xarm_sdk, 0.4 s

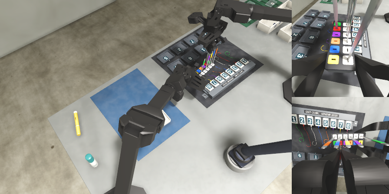R 392 -142 190, 0 1 -100, -28 96 1, 1. L 364 -80 89, 20 -72 -67, -97 -25 -3, 45. Camera -84 395 888, 50 -23 -83, -51 -86 -7
right.set_servo_cartesian([392.2, -142.0, 190.5, 179.4, 0.5, -163.6])
right.set_gripper_position(13)
left.set_servo_cartesian([364.3, -80.4, 88.6, -177.8, -47.9, -77.4])
left.set_gripper_position(579)

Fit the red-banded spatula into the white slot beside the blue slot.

right.set_servo_cartesian([392.4, -141.5, 213.0, 179.2, 0.7, -163.9])
right.set_gripper_position(1)
left.set_servo_cartesian([364.5, -80.2, 88.5, -177.9, -47.9, -77.3])
left.set_gripper_position(443)
